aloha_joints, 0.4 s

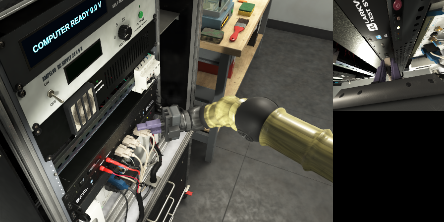R joints -24 91 -28 55 130 94 -48, 670 351 281, 8 100 0, 1 0 -100, 14. Torso joints 772. Camera 46 497 966, 68 -25 -69, -34 -94 0
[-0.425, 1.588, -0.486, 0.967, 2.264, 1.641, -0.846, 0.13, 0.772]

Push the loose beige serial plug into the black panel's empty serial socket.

[-0.431, 1.598, -0.518, 0.937, 2.282, 1.642, -0.804, 0.00, 0.771]
